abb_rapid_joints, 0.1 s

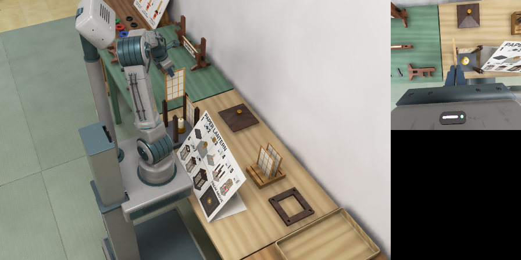R joints -106 14 -45 115 -13 45 69, 306 383 378, 37 1 -93, 3 -100 0, 3. Torso joints 596. Base. Camera -248 -878 1498, 32 59 -74, 89 -46 2
MoveAbsJ [-105.7,13.9,-44.5,114.7,-12.7,45.2,69.2], vmax, fine, tool0;
g_MoveTo 2.8;
Set_torso [596.0];
Set_base [0.0,0.0,0.0];

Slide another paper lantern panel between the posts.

MoveAbsJ [-105.4,14.4,-44.3,115.2,-12.5,44.2,69.2], vmax, fine, tool0;
g_MoveTo 0.0;
Set_base [0.1,0.0,0.0];
